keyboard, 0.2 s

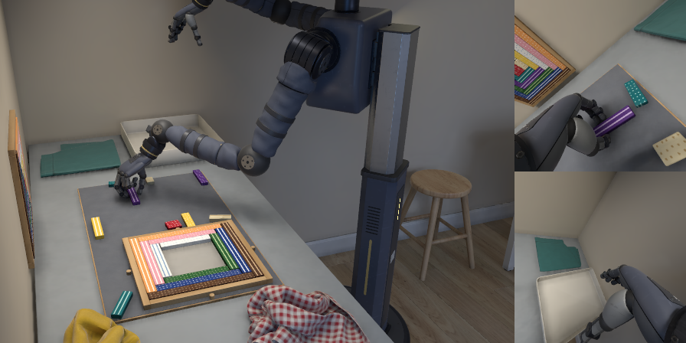R -243 374 1953, 0 100 0, -88 0 47, 96, tips 15 -12 123, 21 106 124, 4 106 125, -13 107 122, -28 104 102. L -384 779 1597, 0 100 0, 93 0 36, 27, tips 15 -26 124, 24 -68 125, 7 -68 125, -10 -40 66, -22 -39 60. Base. Camera 804, 1 40 91, 100 -1 0

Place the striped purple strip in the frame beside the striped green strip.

L> f1 x8 thumb 0 -5 0 index 0 4 0 middle 0 4 0
